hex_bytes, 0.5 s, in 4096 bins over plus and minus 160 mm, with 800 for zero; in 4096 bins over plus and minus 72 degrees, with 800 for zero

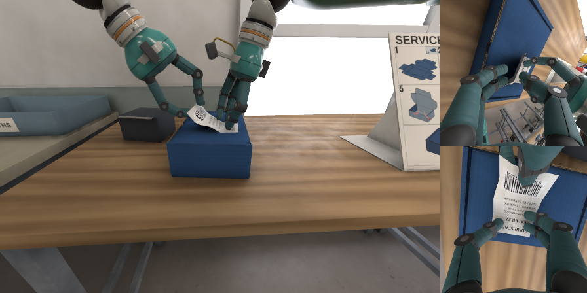R 16 107 366, -30 95 1, -18 -7 98, 34, tips 0 -26 145, 12 25 147, -12 25 146. L -60 76 363, 55 80 21, 74 -59 31, 18, tips 0 18 145, 12 -17 147, -12 -17 147. Base. Head -1 26. Camera 201, 0 44 90, 100 0 0

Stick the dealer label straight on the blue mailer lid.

7FA802802800800800B538008008008008008008008008008227D27B4800800800DB5800800800800800800800800800800800800800800
